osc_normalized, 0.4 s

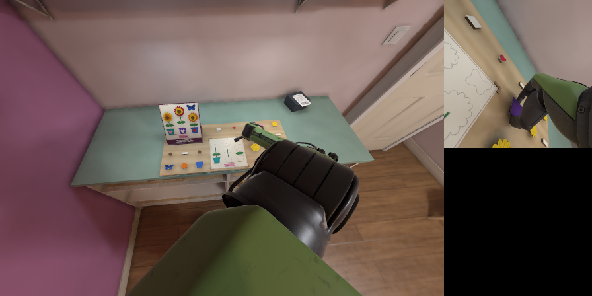R 348 -581 25, -24 -31 -92, 75 -66 3, 18, tips 14 23 124, 15 69 125, 7 44 70, -10 40 62. Base. Head -46 57. Camera 98 -50 756, 37 -39 -84, -72 -69 0

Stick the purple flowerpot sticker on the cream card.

[-0.001, 0.000, 0.020, 0.000, 0.000, 0.000, 0.91, 0.000, -0.026, 0.002, -0.001, 0.023, 0.005, 0.000, 0.001, -0.018, 0.000, 0.003, -0.011, 0.000, 0.000, 0.000, 0.000, 0.000]
